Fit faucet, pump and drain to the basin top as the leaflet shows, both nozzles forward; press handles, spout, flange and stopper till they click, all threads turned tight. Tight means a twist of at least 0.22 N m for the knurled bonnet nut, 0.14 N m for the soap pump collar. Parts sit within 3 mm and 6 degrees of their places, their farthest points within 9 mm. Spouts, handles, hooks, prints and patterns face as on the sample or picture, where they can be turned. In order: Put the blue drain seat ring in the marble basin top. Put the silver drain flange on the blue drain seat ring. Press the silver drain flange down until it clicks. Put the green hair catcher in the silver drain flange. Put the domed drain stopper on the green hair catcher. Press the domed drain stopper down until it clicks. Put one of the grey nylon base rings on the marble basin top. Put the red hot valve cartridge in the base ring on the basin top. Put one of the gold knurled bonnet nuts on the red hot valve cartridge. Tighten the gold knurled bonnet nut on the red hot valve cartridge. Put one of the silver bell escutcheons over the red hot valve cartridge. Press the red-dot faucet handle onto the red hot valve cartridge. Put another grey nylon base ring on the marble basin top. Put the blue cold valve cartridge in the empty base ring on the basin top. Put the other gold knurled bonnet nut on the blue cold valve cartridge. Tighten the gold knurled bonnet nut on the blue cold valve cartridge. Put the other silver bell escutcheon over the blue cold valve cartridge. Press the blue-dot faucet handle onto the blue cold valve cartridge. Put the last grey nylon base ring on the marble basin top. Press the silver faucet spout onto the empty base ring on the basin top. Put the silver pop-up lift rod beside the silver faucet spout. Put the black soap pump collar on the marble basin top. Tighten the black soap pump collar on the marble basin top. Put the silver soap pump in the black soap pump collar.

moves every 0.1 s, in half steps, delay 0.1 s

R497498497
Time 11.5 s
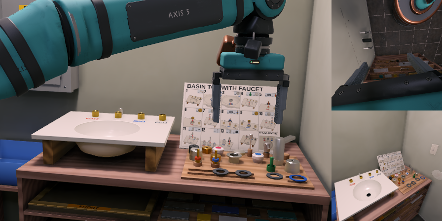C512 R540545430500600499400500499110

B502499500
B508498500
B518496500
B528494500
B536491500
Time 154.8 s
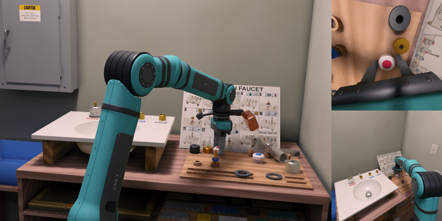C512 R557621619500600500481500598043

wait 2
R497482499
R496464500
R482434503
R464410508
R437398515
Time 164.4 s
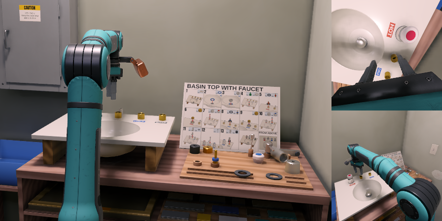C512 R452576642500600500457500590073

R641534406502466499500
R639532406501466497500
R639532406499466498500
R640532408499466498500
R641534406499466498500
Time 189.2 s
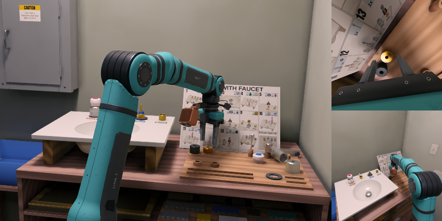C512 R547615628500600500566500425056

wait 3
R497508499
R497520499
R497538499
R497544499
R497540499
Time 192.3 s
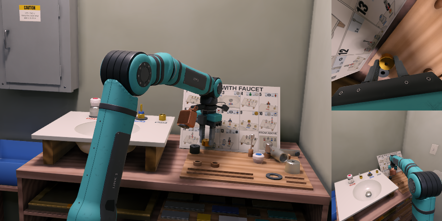C512 R544612630500600500568500426040

R406400528500484500500
R396410532500482500500
R389418535500480500500
R385424536500478500500
R381430538501478502500
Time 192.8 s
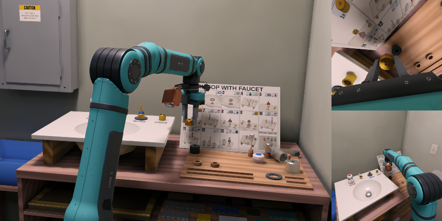C512 R523594636501600500576499435040

R380434538501478502500
R377436537501478502500
R378436539500478500500
R377438537500478500500
R380440538500478500500
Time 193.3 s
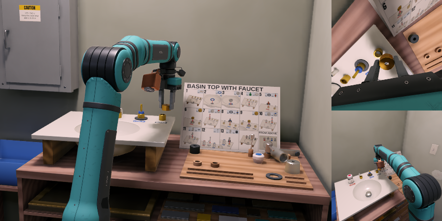C512 R501583644500600500585499447040

R381452538501478502500
R389468535501480502500
R411498526501484502500
R440524516
R468536507
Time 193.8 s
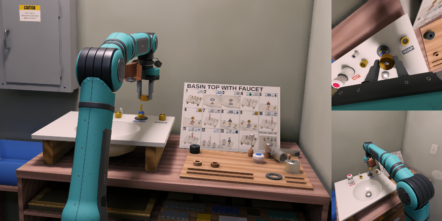C512 R478577651500600499591500459040

R487536501502498499500
R497522499
hold
R499500498
hold
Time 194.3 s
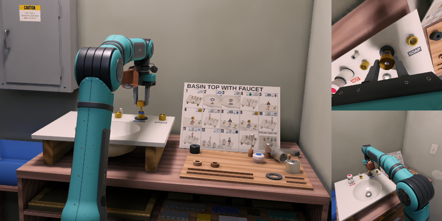C512 R477582652500600500592500460040

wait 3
R499498498
R499504498
R499508498
R499512498
R499510498
R499510498
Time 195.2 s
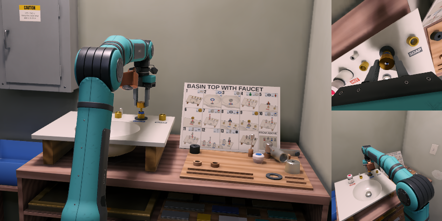C512 R477584652500600500592500460040

R499510498
R499512498
R499512498
R499512498
R498512496
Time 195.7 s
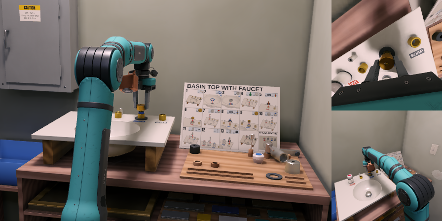C512 R477587652500600500592500460040

R498512496
R499510498
R499510498
R499510498
R499512498
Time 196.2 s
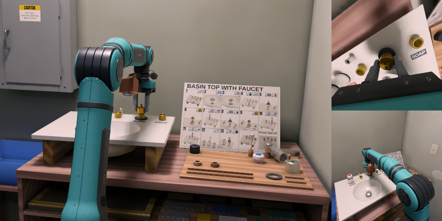C512 R477590652500600500592500460040

R499508498
hold
R497500499
hold
hold
R497500499500514500500
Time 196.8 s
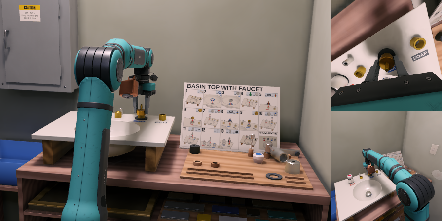C512 R477592652500600500592500460040

R497500499501534502500
R497500499500570500500
R497500499500604500500
R497500499500626500500
R497500499500638500500
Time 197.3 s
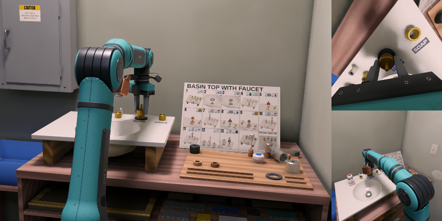C512 R477592652500600500562500421040

R497500499500640500500
R497500499500640500500
R497500499500640500500
R497500499500640500500
R497500499500640500500
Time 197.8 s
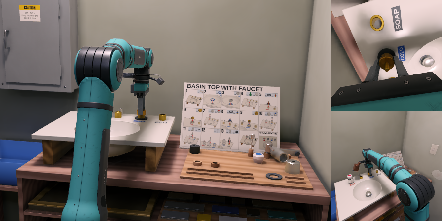C512 R477592652501600500478500402040

R497500499500640500500
R497500499500640500500
R497500499500642500500
R497500499500642500500
R497500499500642500500
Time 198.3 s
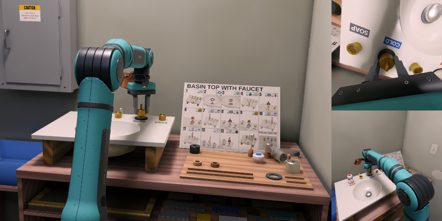C512 R477592652500600500407500464040

R497500499500640500500
R497500499500640500500
R497500499500640500500
R497500499500640500500
R497500499500640500500
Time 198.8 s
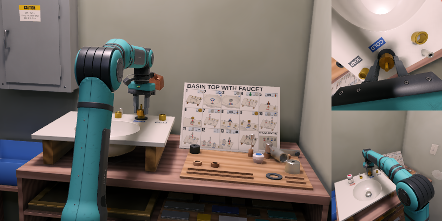C512 R477592652500600500425500566040

R497500499500640500500
R497500499500640500500
R497498499500640500500
R497498499500640500500
R497498499498642501500
